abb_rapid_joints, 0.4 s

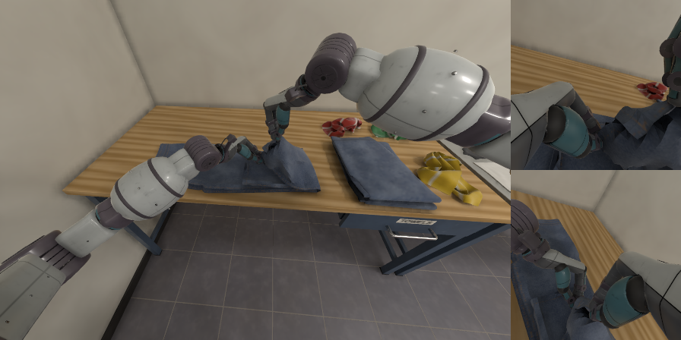R joints 114 41 -73 113 70 -71 31, 716 -19 1012, 0 0 -100, 76 64 0, 0, tips 19 52 153, 26 64 154, 3 61 155. L joints 67 41 -42 115 41 -51 79, 754 36 872, 10 -75 -66, -99 -14 0, 0, tips 19 -53 153, 28 -67 156, 5 -56 152. Torso joints 374. Base. Head 5 45. Camera 236 7 1326, 70 6 -71, 9 -100 0
T_ROB_R: MoveAbsJ [113.9,41.5,-73.2,112.8,70.3,-70.9,31.3], vmax, fine, tool0;
T_ROB_R: g_MoveTo 0.0;
T_ROB_R: Set_thumb [18.8,52.1,153.2];
T_ROB_R: Set_index [25.6,64.2,154.5];
T_ROB_R: Set_middle [3.4,61.0,154.7];
T_ROB_L: MoveAbsJ [66.8,41.4,-42.4,114.5,41.3,-51.4,78.8], vmax, fine, tool0;
T_ROB_L: g_MoveTo 0.0;
T_ROB_L: Set_thumb [19.4,-53.0,152.9];
T_ROB_L: Set_index [28.1,-66.6,155.6];
T_ROB_L: Set_middle [5.0,-56.2,152.2];
Set_torso [373.7];
Set_base [0.0,0.0,0.0];
Set_head [5.0,45.0];

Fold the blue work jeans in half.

T_ROB_R: MoveAbsJ [114.3,39.2,-73.9,110.1,69.7,-73.0,33.3], vmax, fine, tool0;
T_ROB_R: Set_thumb [24.7,81.6,140.0];
T_ROB_R: Set_index [29.1,44.8,145.9];
T_ROB_R: Set_middle [6.4,50.5,148.7];
T_ROB_L: MoveAbsJ [66.2,41.9,-42.0,116.1,40.9,-53.5,80.7], vmax, fine, tool0;
T_ROB_L: Set_thumb [24.6,-81.9,140.2];
T_ROB_L: Set_index [28.2,-43.7,145.6];
T_ROB_L: Set_middle [6.5,-50.6,148.9];
